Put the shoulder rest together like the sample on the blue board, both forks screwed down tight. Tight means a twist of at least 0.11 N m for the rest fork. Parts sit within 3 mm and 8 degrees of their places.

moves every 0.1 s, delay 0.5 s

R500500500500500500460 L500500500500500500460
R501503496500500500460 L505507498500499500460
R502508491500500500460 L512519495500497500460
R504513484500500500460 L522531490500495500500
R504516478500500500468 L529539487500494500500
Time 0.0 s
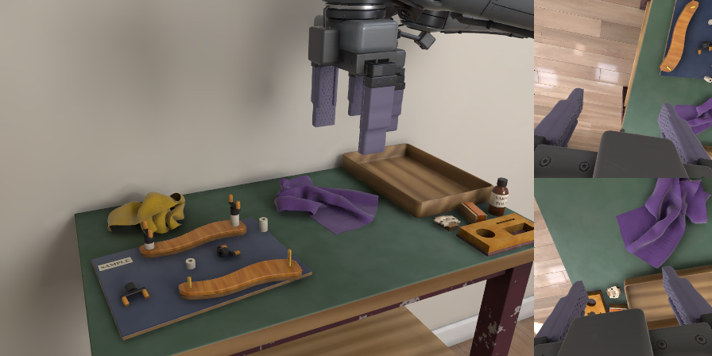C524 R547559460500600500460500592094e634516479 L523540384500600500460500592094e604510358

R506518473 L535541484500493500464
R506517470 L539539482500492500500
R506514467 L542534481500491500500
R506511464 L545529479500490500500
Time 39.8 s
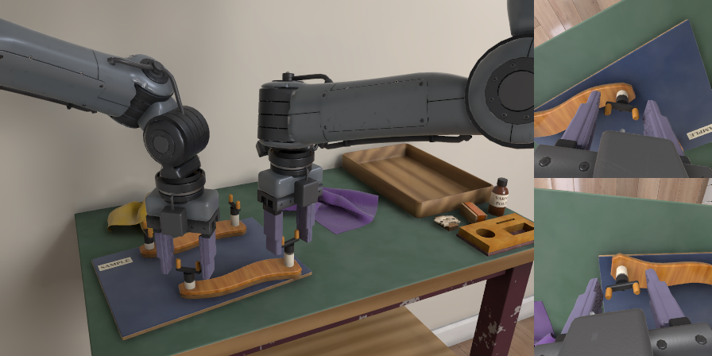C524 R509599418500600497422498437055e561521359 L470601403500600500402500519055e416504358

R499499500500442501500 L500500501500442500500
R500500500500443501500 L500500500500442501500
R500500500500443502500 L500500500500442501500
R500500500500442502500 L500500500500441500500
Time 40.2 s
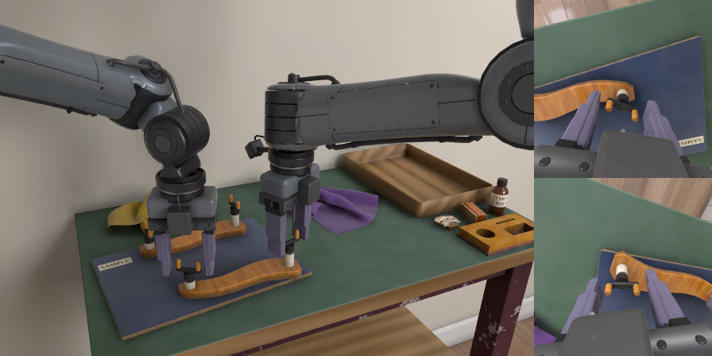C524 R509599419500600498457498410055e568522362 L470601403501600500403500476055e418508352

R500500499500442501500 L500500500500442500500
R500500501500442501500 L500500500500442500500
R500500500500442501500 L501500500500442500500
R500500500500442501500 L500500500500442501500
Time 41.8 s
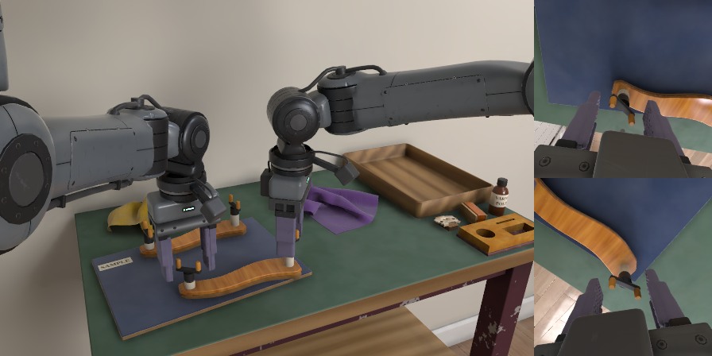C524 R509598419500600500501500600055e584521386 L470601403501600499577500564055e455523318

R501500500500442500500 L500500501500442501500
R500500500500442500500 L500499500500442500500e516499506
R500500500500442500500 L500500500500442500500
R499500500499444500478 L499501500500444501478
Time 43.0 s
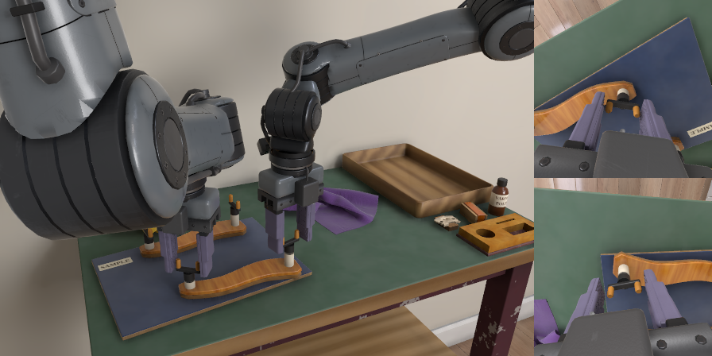C524 R509598419500600500422500437040e582510423 L470601404500600500402500519039e474522322

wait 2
R499500500500525500500 L500501500500525500500
R498501500500550500500e504513475 L500501500500550500500
R497501499500558500500 L499501499500559501500
R498501499500558500500 L499501499500559501500
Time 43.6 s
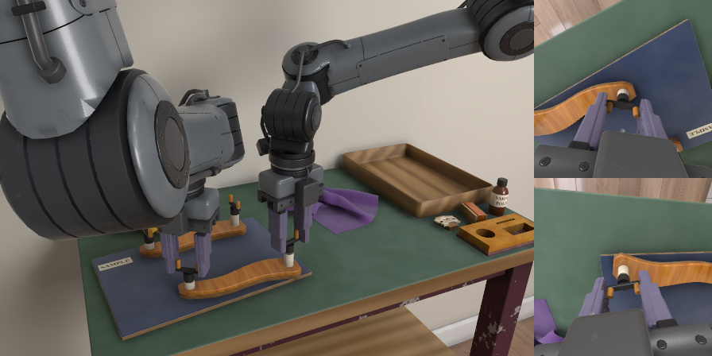C524 R509598418500600500422500437039e582510423 L470601404500600500402500519039e474522322

R498501500500558500500 L499501500500559500500
R498501500500559500500e501513463 L499502500500559500500
R499501501500559500500 L499501500500559501500
R499501501500558500500 L499501500500559500500
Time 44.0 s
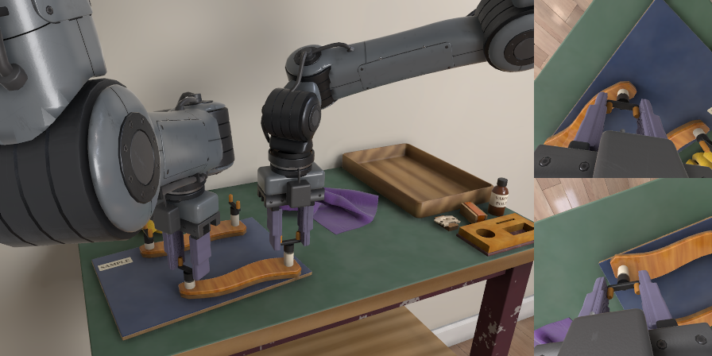C524 R509598419500600500400500492039e583514414 L470601404500600500430500571039e467523319

R500501501500558500500 L499502500500559500500
R500501501500559500500 L499502500500559500500e481501504
R501501501500559500500 L499502500500559500500
R501501502500559500500 L499502500500559500500
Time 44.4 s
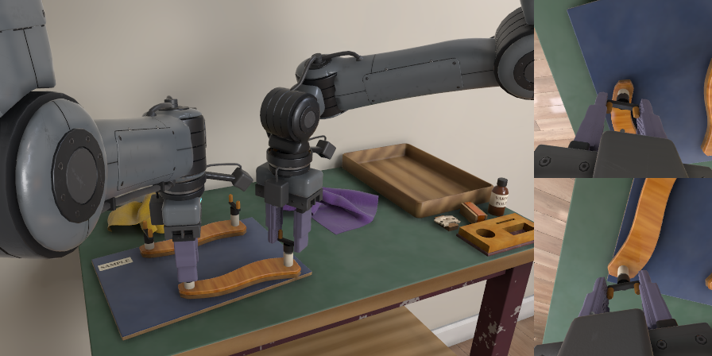C524 R508598419500600500431500573039e583519399 L470601404500600500511500599039e459523317

R501501502500559500500 L500502500500559500500
R502501501500558500500 L500502500500559500500
R502501501500558500500 L500502500500559500500
R502501500500559499500 L500502500500559500500
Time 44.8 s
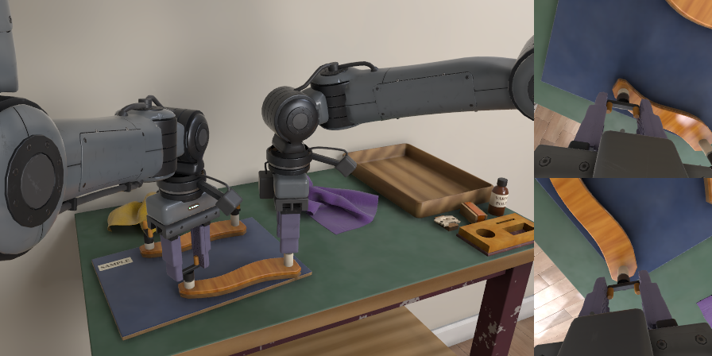C524 R508598419500600500514500599039e583522383 L470601404500600500585500553039e452523319

R502501500500559500500 L500502500500559500500
R502501499500558500500 L501502500500559500500
R502501499500558499500 L501502500500559500500
R501501499500559500500 L501502500500559500500
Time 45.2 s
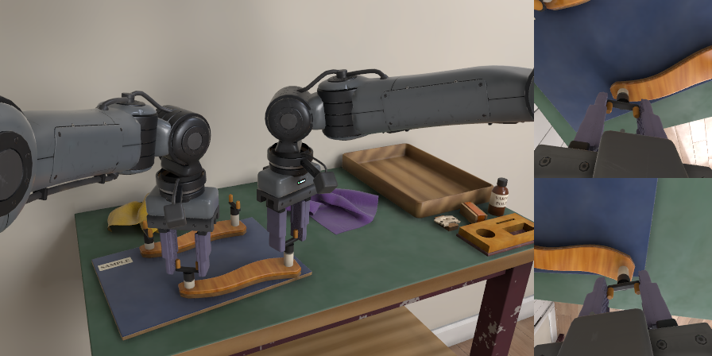C524 R508598420500600500586500551039e582522374 L470601404500600500594500467039e445523324

R501501498500559500500 L501502499500559500500
R500501498500558500500 L501502499500559500500
R500501498500558500500 L501502499500559500500
R499501498500559500500 L501502498500560500500
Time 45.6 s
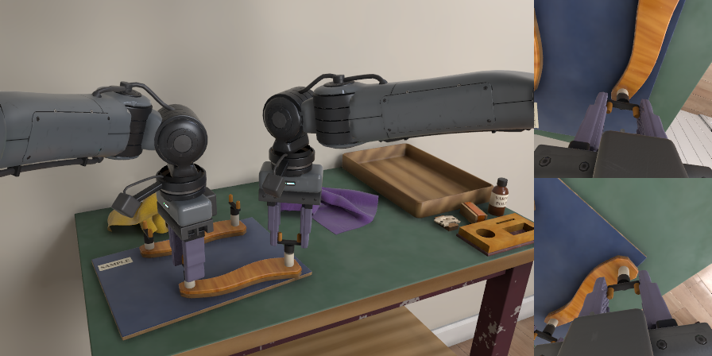C524 R509598420500600500593500465039e581522369 L470601404500600500533500406039e434520334

R499501497500559500500e480499491 L501502498500559500500
R498501497500558500500 L500502498500559500500
R498501498500558500500 L500502498500559500500
R498502498500555500516e468496486 L500502498500555500516
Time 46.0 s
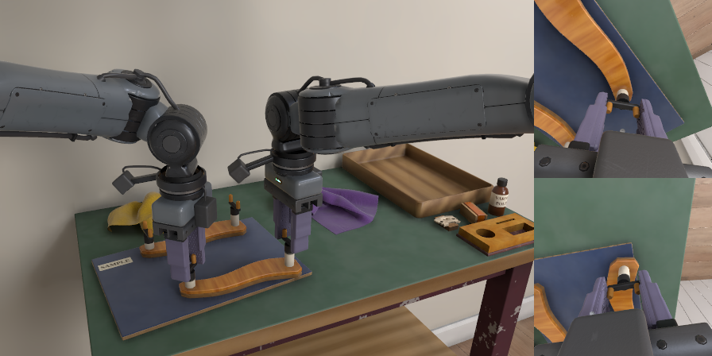C524 R510598420500600500530500405039e576522365 L470601404500600500447500415039e424513345

R498502498500534500500 L500502498500535500500
hold
hold
R499499501500500501500 L501500500500500500500
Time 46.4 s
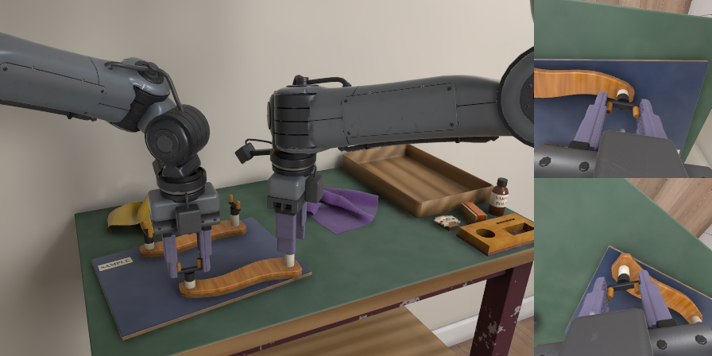C524 R509598419500600500444500417039e565521360 L470601404500600500401500488039e417506355

hold
R500499500500496500500 L500500501500496500500
R500500500500475500500 L500500501500475500500
R500500501500453500500 L501500500500453500500
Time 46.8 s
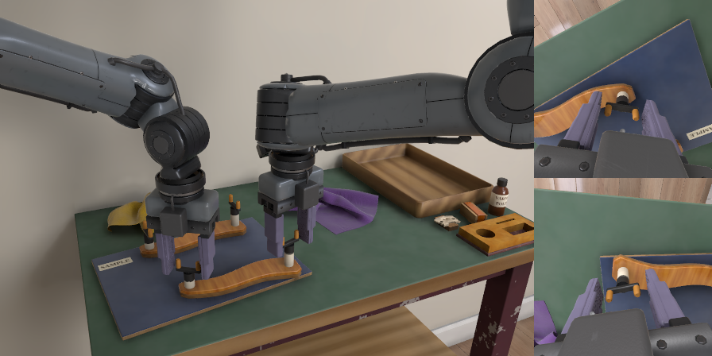C524 R509599418501600500422500437055e560520358 L470602403500600500402500519055e416503359

R501500501500443500500 L501500499500444500500
R500500500500441500500e529502512 L500500500500442500500
R499500500500441500500 L499500500500441500500e516517475
R500500500500442500500 L500500500500441500500
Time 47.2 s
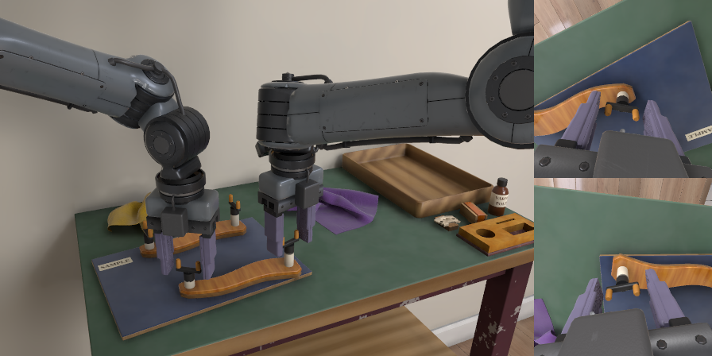C524 R509599418500600500433500426055e562521359 L470601404500600500400500503055e416505357

R500499501500442501500 L500501499500442500500
R500500500499442501500 L500500500500442501500
R500500500499442500500 L501500500500442501500
R500500500500442500500 L501500501500442500500
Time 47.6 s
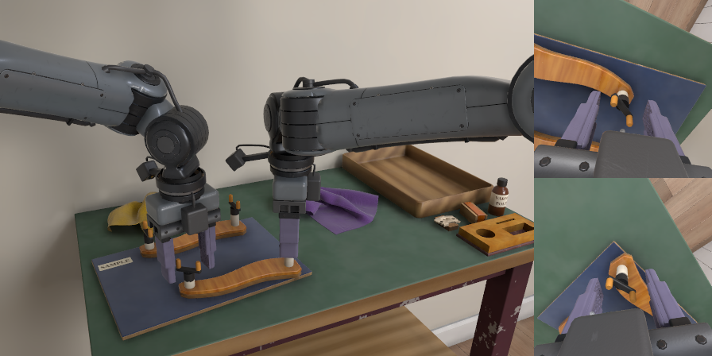C524 R509599419501600500516500401055e575522365 L470601404501600500434500425055e422512347

R499500501500442501500 L500500500500442500500
R499500501499442501500 L500500500500442500500
R500500500500442500500 L500500500500442500500
R500500500500442500500 L499500500501442501500
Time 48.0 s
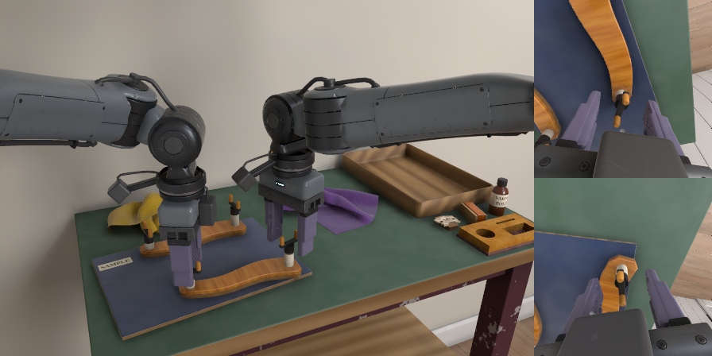C524 R509599419501600500587499451055e580522368 L470601404500600500517500402055e431518337

R500500500500442500500 L500500500501443501500
R499500500499442500500e500501520 L500500500500443500500
R500500500499442500500 L500499501500442500500
R500500501500442500500 L500499501500442501500
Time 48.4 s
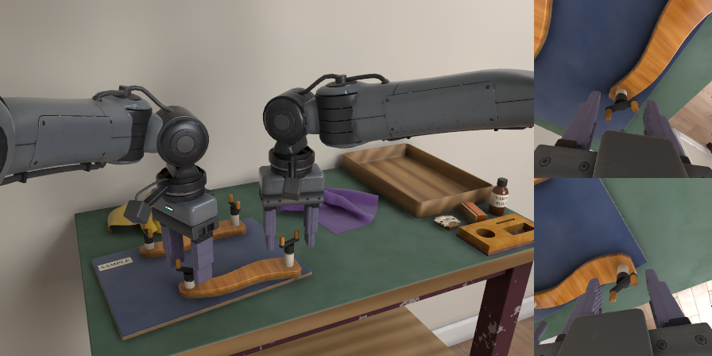C524 R509599419500600501593500537055e583522373 L470601404501600499588499452055e443522326

R499500499500442500500 L500500500501443501500
R500500500500442500500 L501500500501443500500
R500500501500442500500 L500500500500442500500
R500500501499442499500 L500500501500442501500
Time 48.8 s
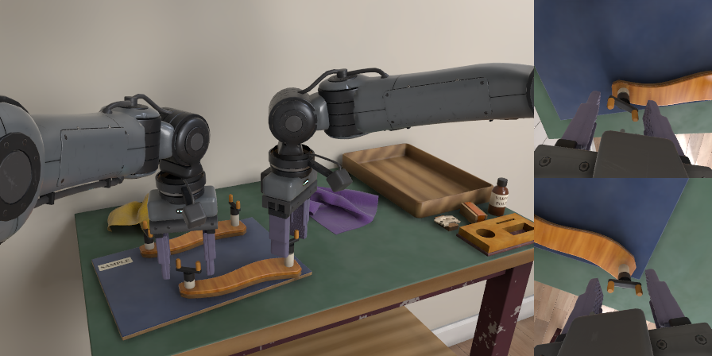C524 R509599419500600500529500596055e584522382 L470601404500600499592500539055e451523319

R499500500499443499500 L500500501500442501500
R499500500500443500500 L499500500500442500500
R501500500500442500500 L500500500500442500500e515499504
R501500500499442500500 L500500500500442501500
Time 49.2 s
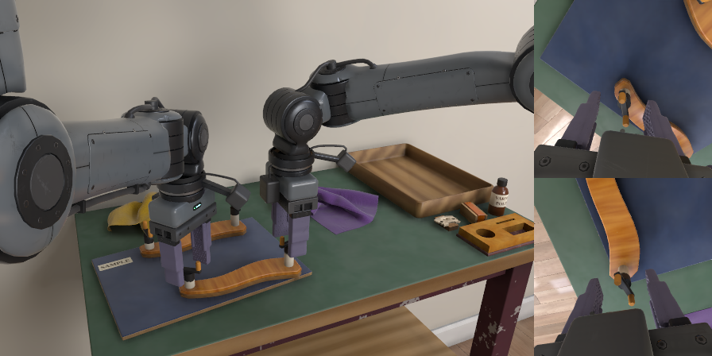C524 R509599419499600501443499582055e585520396 L470601403501600500528500596055e458523317

R499500500499442500500e496487528 L499500500500442501500
R500500501500446500478 L500500500500446500478
R500500500500465500500 L500500500500466500500
R500499500500487500500 L500500500500488501500
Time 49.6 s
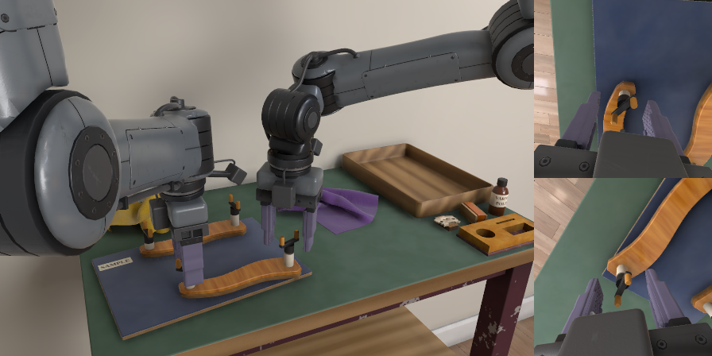C524 R509598419500600501400500507055e584515413 L470601404501600500442501582055e465523318

L499500499500498501500
R500500500500500500500
hold
hold
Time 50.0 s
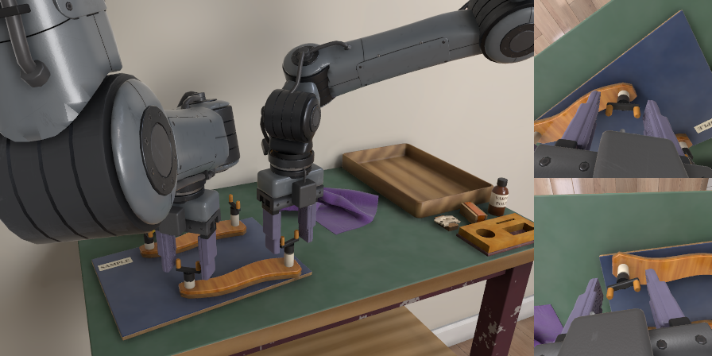C524 R509599419500600500422500438055e582509423 L470601404501600500402501521055e474522321

hold
R500500500500500500490 L500500500500500500490
hold
hold
R499501500500525500500 L500501501500525500500
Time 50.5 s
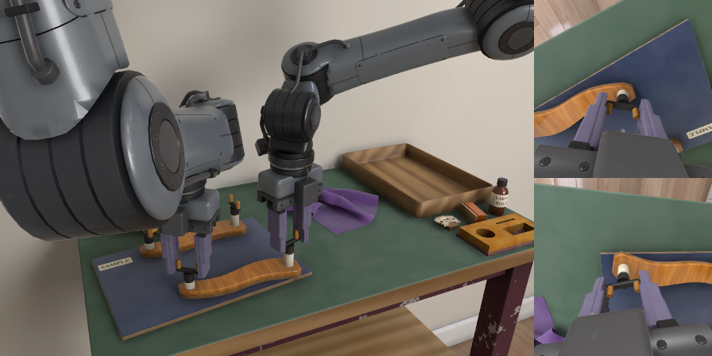C524 R509598419500600500423500436039e582509423 L470601404500600500402500520039e473522322

R499501500500550500500 L500501501500550500500
R499502499500558500500e505515470 L499501499500558500500
R499502499500559501500 L500501499500559500500
R499502499500559500500 L500501500500559500500
R499502499500559500500 L500501500499559500500
R499502499500559501500 L500501500500560500500
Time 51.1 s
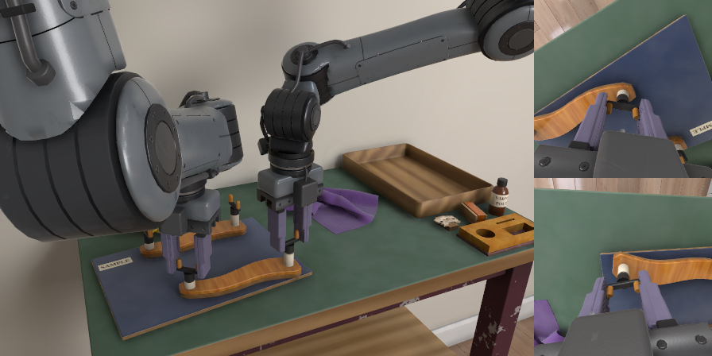C524 R509598419500600500409500458039e583512419 L470601404500600500410500544039e469522320

R499502499500559500500 L500501500500560500500
R499502499500559500500 L500501500500559500500
R500502499500559500500 L500501500500558500500e481500506
R500502499500559500500 L500501500500558500500
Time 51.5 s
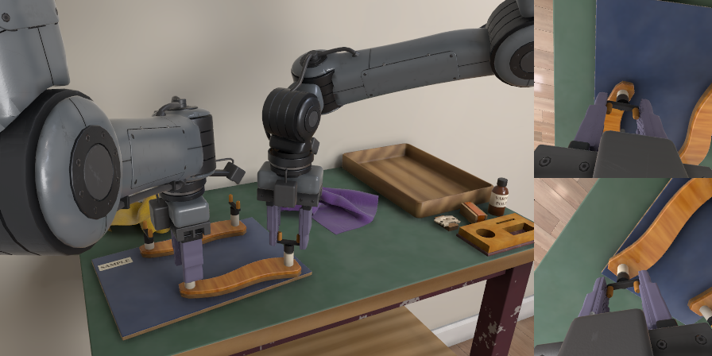C524 R509598420500600500410500544039e584518404 L470601404500600500478500597039e461523317

R500502499500560500500 L500501500500559500500
R500502499500560500500 L500501500500559500500
R500502499500559500500 L500502500500559500500
R500502499500559500500 L500502500500559500500
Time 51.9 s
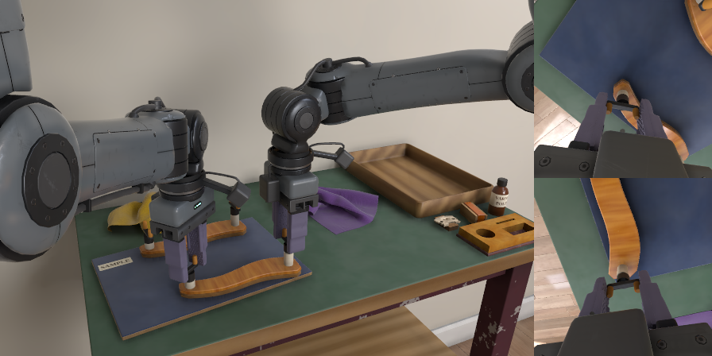C524 R508598420500600500478500598039e583521388 L470601404500600500563500578039e454523318

R500502499500559500500 L501501500500558500500
R500502499500559500500 L501501500500558500500
R500502498500559500500 L501501500501559500500
R500502498500559500500 L501501500501558500500
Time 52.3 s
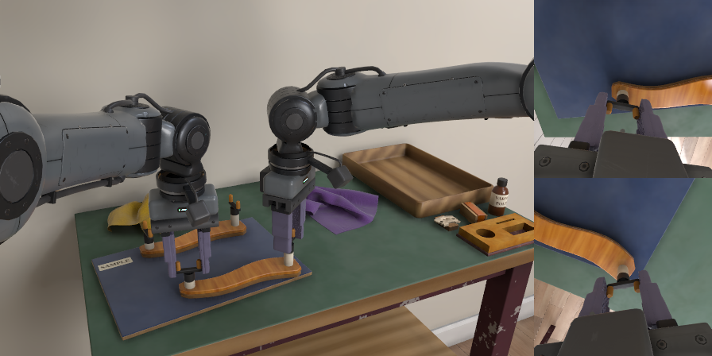C524 R508599420500600500563500577039e583522376 L470601404500600500600500499039e447523323

R500502498500559500500 L501501500500558500500
R500502498500559500500 L501502500500558500500
R500502498500559500500 L501502499500558500500
R500502498500559500500 L500502499500559500500
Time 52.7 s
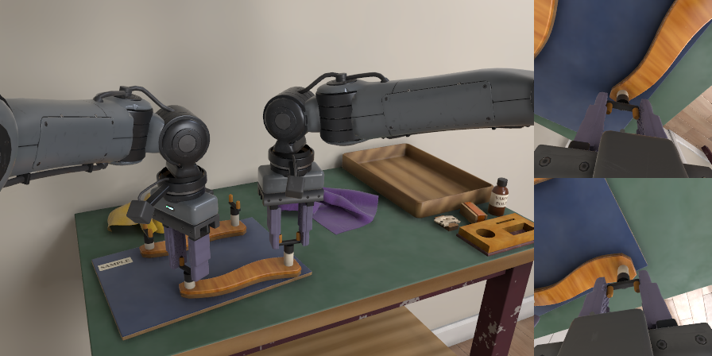C524 R509599420500600500600500499039e581522370 L470601404500600500562500421039e437520332

R499502498500559500500 L500502499500559500500
R499502499500559500500e480500492 L500502499500558500500
R499502499500559500500 L500502499500558500500
R499502499500559500500 L500502499500559500500
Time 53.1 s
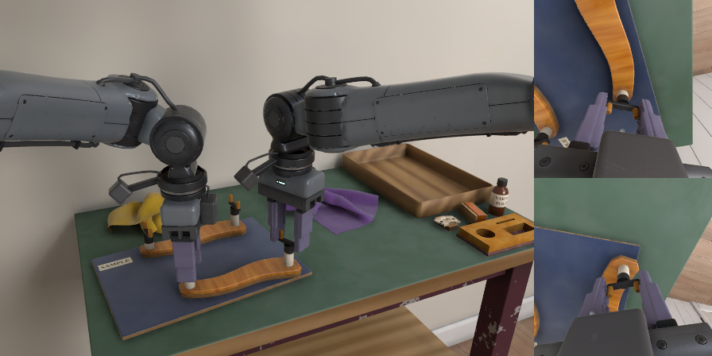C524 R509599420500600500562500421039e577522366 L470601404500600500477500403039e426514343

R499502499500555500516e468496486 L500502499500554500516
R499502499500535500500 L500502499500534500500
hold
hold
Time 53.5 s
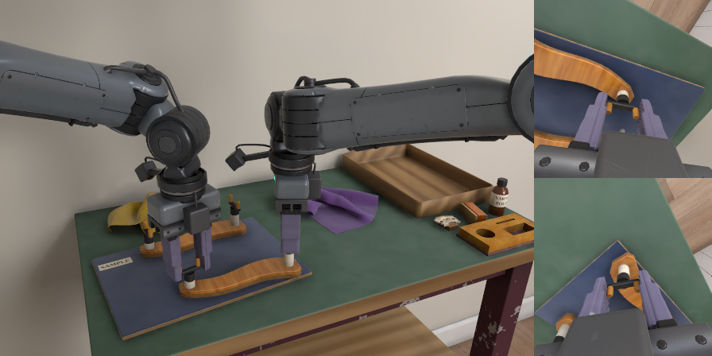C524 R509599419500600500477500403039e568522362 L470601404500600500410500457039e418507354

hold
hold
R500500500500496500500 L501499501500496500500
R500500500500475500500 L501499501500475500500
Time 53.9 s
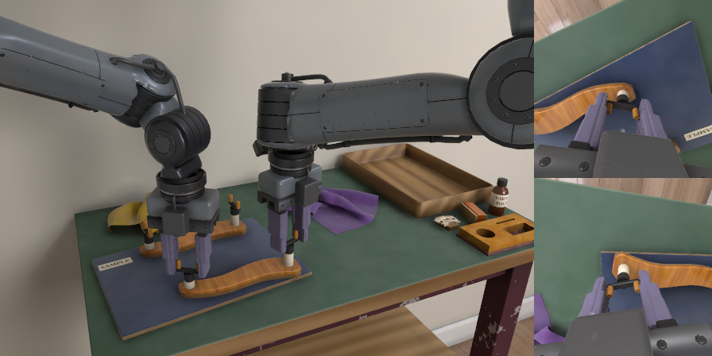C524 R509599419500600500423500436050e560521358 L470602404500600500402500519039e415503360

R500500500500453500500 L501500500500453500500
R501500501500444500500 L501501500500444500500
R500500500499442500500e528502511 L500500501500442500500
R500499500499442500500 L500500501500442500500
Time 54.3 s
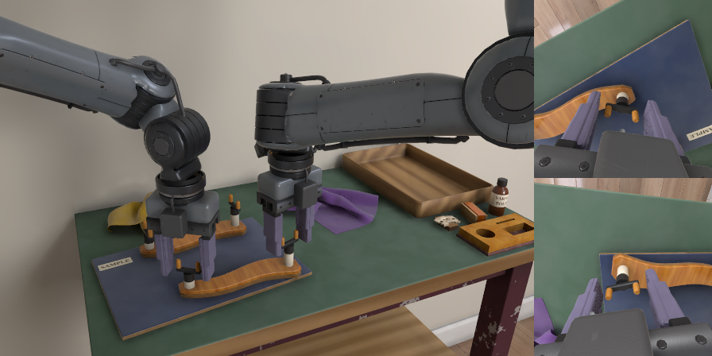C524 R509599419500600500424500435055e560521358 L470602403500600500402500519055e416503359

R501499500500442501500 L500500500501442500500e516517474
R500500500500442501500 L500500500501442500500
R500501499500442500500 L500500499500442500500
R500500501500442500500 L500500501500442500500
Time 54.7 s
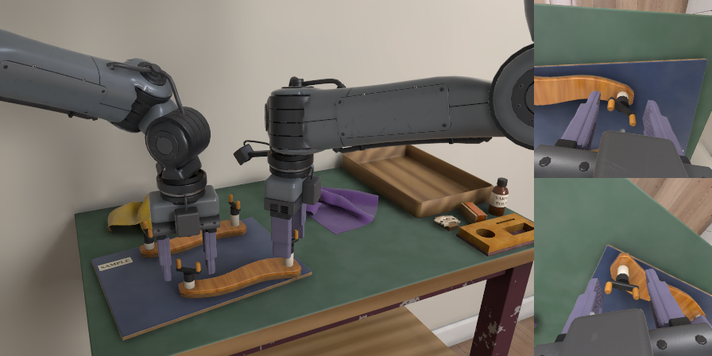C524 R508599419501600500483500401055e571522364 L470602404500600500413500451055e420509351

R500500501499442500500 L500500501500442500500
R499500500499442500500 L500500499500442500500
R499500500499442501500 L500500500500442501500
R500500500499442501500 L500500500500442501500
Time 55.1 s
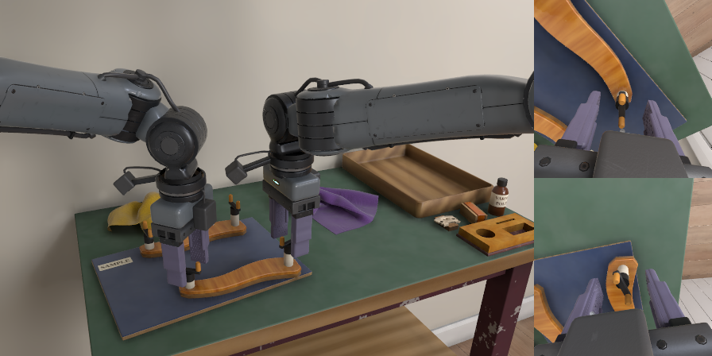C524 R509599419501600500567500426055e579522368 L470602404500600500483500401055e428516340

R500500499500441500500 L500500500500443500500
R500500499500442500500e504500520 L500500500500443500500
R500500500500442500500 L500500501500443500500
R500500501500442500500 L500500501501443501500
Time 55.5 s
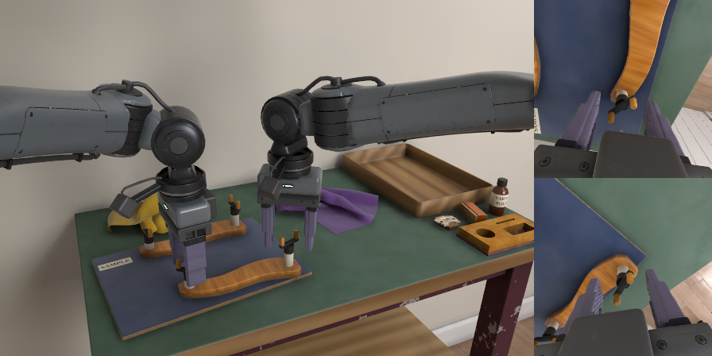C524 R508599419500600500600500506055e582522372 L470602404500600500567500425055e439521329

R499500500499442500500 L500500501501442501500
R500500500499442500500 L500500500500442500500
R500500500500442500500 L500499501500443500500
R500500500500442500500 L500499501500443501500
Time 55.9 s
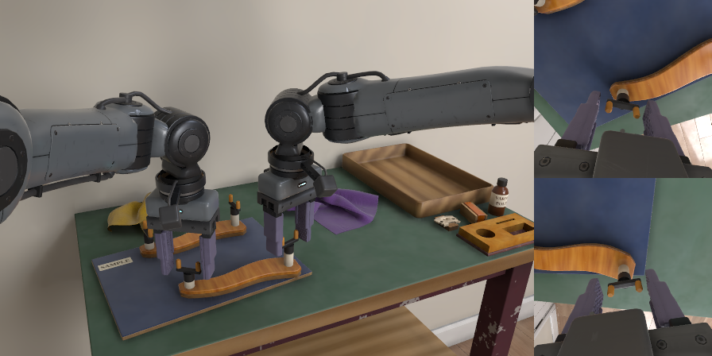C524 R509599419500600501558500582055e584522380 L470602404500600499600500505055e449523321

R500500500500442500500 L500500500500442501500
R500500500499442500500 L500500500500442501500
R501500500499442499500 L500501500500443500500
R500500500500442500500 L499500500501443500500
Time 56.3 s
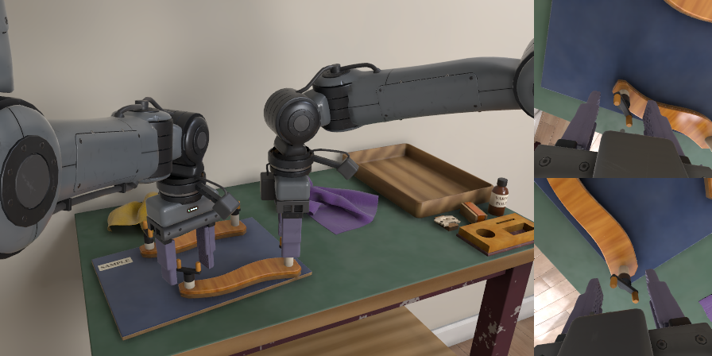C524 R508599419500600500472500596055e584521393 L470602404501600500559500581055e456523318

R499500500500442500500 L499500500500442501500e514499505
R500500500500442500500 L500500500500442501500
R500500500499446500478 L499500501500447501478
R501500500499466500500 L501500500500467500500
